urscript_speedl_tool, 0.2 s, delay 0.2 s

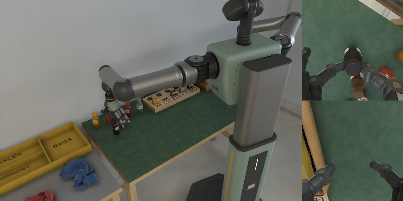R 545 933 1650, 0 100 0, 57 0 -82, 61, tips 0 -40 145, 23 101 131, 0 39 147, -23 103 129. L -267 956 1209, -1 100 -1, -86 0 51, 20, tips 0 20 144, 23 -79 145, 0 -17 145, -23 -86 142. Base. Camera 1083, -3 57 82, 100 6 0

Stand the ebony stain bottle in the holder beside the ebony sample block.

speedl(in_tool([0.000, 0.000, 0.000, 0.00, 0.00, 0.00]), a=5) # right
rq_move(130) # right
set_thumb([0.000, 0.000, 0.000]) # right
set_index([0.000, 0.000, 0.000]) # right
set_middle([0.000, 0.000, 0.000]) # right
set_ring([0.000, 0.000, 0.000]) # right
speedl(in_tool([-0.162, -0.109, -0.011, -0.01, -0.04, 0.21]), a=5) # left
rq_move(244) # left
set_thumb([0.000, 0.000, 0.000]) # left
set_index([0.000, 0.000, 0.000]) # left
set_middle([0.000, 0.000, 0.000]) # left
set_ring([0.000, 0.000, 0.000]) # left
set_base([0.000, 0.000, 0.00])
